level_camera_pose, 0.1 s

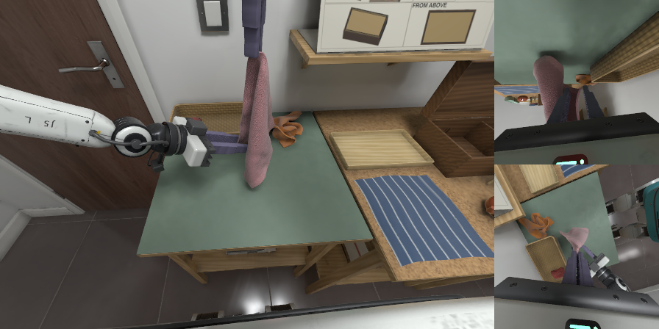R 11 118 364, -1 100 0, -42 -1 -91, 3. L -23 358 375, 72 51 47, -54 -1 84, 32. Base. Head -5 50. Camera 1274, 0 77 64, 100 0 0
R503530341499600500458499409003 L494590344572551547446499584032 B500500500 E500500

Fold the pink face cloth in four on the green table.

R503530341499600500458499409006 L494590344572551547446500584032
